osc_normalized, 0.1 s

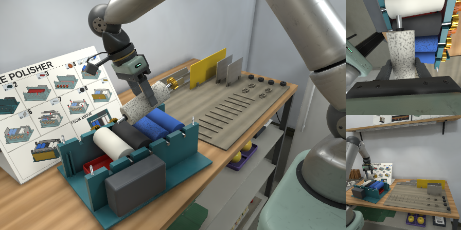R 515 78 1040, -34 -21 -92, 92 -29 -27, 55. Base. Camera 36 579 1408, 53 -68 -52, -79 -61 0

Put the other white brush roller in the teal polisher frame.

[0.013, 0.048, -0.012, 0.006, 0.037, 0.106, 0.18, 0.000, 0.000, 0.000]
